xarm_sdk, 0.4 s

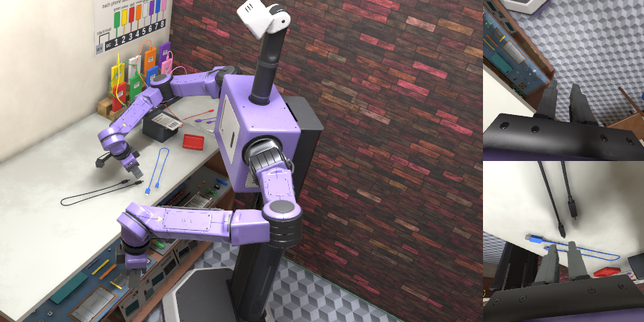R 390 -176 59, -47 -17 -87, 35 -94 0, 18. L 450 420 199, 0 0 -100, 0 100 0, 24. Base. Camera 549 1213 1215, -30 -75 -59, -95 24 18
right.set_servo_cartesian([390.1, -175.7, 59.1, -179.9, 29.9, 20.5])
right.set_gripper_position(167)
left.set_servo_cartesian([450.1, 420.4, 199.2, -179.9, -0.2, -180.0])
left.set_gripper_position(217)
base.move(0.0, 0.0, 0.0)

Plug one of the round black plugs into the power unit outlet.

right.set_servo_cartesian([391.1, -175.8, 21.7, -179.9, 30.0, 21.9])
left.set_servo_cartesian([450.0, 420.1, 199.3, -179.9, -0.1, -180.0])
